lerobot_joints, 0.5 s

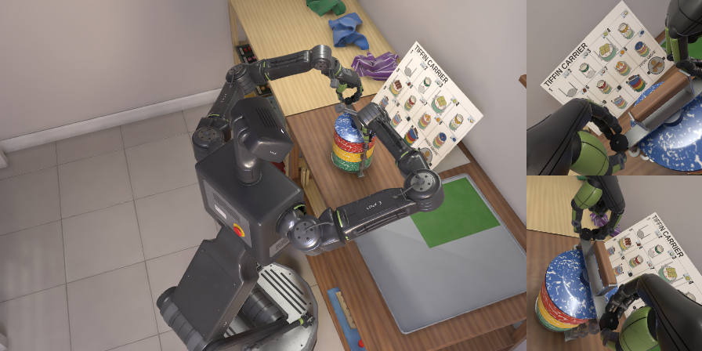R joints 117 32 -102 106 82 -64 58, 498 -49 1037, -1 0 -100, 93 36 -1, 20, tips 15 27 124, 23 63 125, 6 62 124, -10 43 56, -22 42 51. L joints 87 34 -65 89 73 -79 20, 573 113 1041, 0 1 -100, -85 52 0, 24, tips 14 -30 123, 23 -69 125, 6 -68 124, -9 -40 61, -21 -40 55. Torso joints 368. Base. Camera -470 -662 2286, 38 47 -80, 74 -67 -4
{"right_j1.pos": 116.5, "right_j2.pos": 32.1, "right_j3.pos": -102.4, "right_j4.pos": 106.2, "right_j5.pos": 81.8, "right_j6.pos": -63.9, "right_j7.pos": 57.7, "right_grip.pos": 21, "right_thumb_x.pos": 14.8, "right_thumb_y.pos": 27.2, "right_thumb_z.pos": 124.1, "right_index_x.pos": 23.4, "right_index_y.pos": 62.7, "right_index_z.pos": 124.9, "right_middle_x.pos": 5.7, "right_middle_y.pos": 62.4, "right_middle_z.pos": 124.4, "right_ring_x.pos": -9.7, "right_ring_y.pos": 42.9, "right_ring_z.pos": 56.4, "right_little_x.pos": -21.8, "right_little_y.pos": 41.8, "right_little_z.pos": 51.4, "left_j1.pos": 87.2, "left_j2.pos": 34.3, "left_j3.pos": -64.8, "left_j4.pos": 89.0, "left_j5.pos": 73.3, "left_j6.pos": -79.2, "left_j7.pos": 20.3, "left_grip.pos": 25, "left_thumb_x.pos": 13.7, "left_thumb_y.pos": -30.0, "left_thumb_z.pos": 123.4, "left_index_x.pos": 23.4, "left_index_y.pos": -69.3, "left_index_z.pos": 125.1, "left_middle_x.pos": 5.7, "left_middle_y.pos": -68.1, "left_middle_z.pos": 124.1, "left_ring_x.pos": -9.4, "left_ring_y.pos": -39.9, "left_ring_z.pos": 60.6, "left_little_x.pos": -21.4, "left_little_y.pos": -39.7, "left_little_z.pos": 54.6, "t1.pos": 368.4, "forward.pos": 0.0, "left.pos": 0.0, "turn_left.pos": 0.0}

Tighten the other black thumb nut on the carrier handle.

{"right_j1.pos": 116.4, "right_j2.pos": 32.0, "right_j3.pos": -102.5, "right_j4.pos": 106.1, "right_j5.pos": 81.7, "right_j6.pos": -63.8, "right_j7.pos": 57.8, "right_grip.pos": 6, "right_thumb_x.pos": 15.4, "right_thumb_y.pos": 38.2, "right_thumb_z.pos": 121.3, "right_index_x.pos": 22.8, "right_index_y.pos": 58.8, "right_index_z.pos": 123.8, "right_middle_x.pos": 5.6, "right_middle_y.pos": 56.9, "right_middle_z.pos": 122.2, "right_ring_x.pos": -9.7, "right_ring_y.pos": 42.9, "right_ring_z.pos": 56.7, "right_little_x.pos": -21.3, "right_little_y.pos": 41.5, "right_little_z.pos": 51.9, "left_j1.pos": 91.0, "left_j2.pos": 27.7, "left_j3.pos": -71.0, "left_j4.pos": 92.1, "left_j5.pos": 55.7, "left_j6.pos": -96.7, "left_j7.pos": 66.7, "left_grip.pos": 5, "left_thumb_x.pos": 16.8, "left_thumb_y.pos": -49.0, "left_thumb_z.pos": 117.2, "left_index_x.pos": 22.5, "left_index_y.pos": -59.3, "left_index_z.pos": 122.6, "left_middle_x.pos": 6.1, "left_middle_y.pos": -60.1, "left_middle_z.pos": 121.7, "left_ring_x.pos": -9.9, "left_ring_y.pos": -40.3, "left_ring_z.pos": 61.3, "left_little_x.pos": -21.0, "left_little_y.pos": -40.2, "left_little_z.pos": 55.3, "t1.pos": 370.0, "forward.pos": 0.0, "left.pos": 0.1, "turn_left.pos": 0.0}
